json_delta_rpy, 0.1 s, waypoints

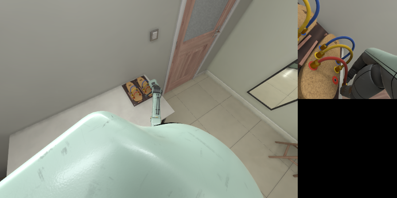R 574 433 872, 36 6 -93, 46 86 23, 0, tips 19 42 148, 21 70 150, 8 53 77, -14 50 69. Base. Head 43 60. Camera 79 45 1721, 37 34 -87, 68 -74 0

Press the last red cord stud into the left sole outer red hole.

{"arm": {"position": {"x": -4.2, "y": 1.6, "z": 22.0}, "rotation": {"roll": 9.7, "pitch": 17.9, "yaw": -11.5}, "thumb": {"thumb_x": 3.0, "thumb_y": 19.9, "thumb_z": -6.7}, "index": {"index_x": 3.0, "index_y": -18.7, "index_z": -6.9}, "middle": {"middle_x": 0.0, "middle_y": 0.4, "middle_z": -0.8}, "ring": {"ring_x": 0.0, "ring_y": 0.3, "ring_z": -0.7}}, "base": {"forward": 0.1, "left": 0.0, "turn_left": 0.0}, "head": {"pan": -0.4, "tilt": -0.1}}
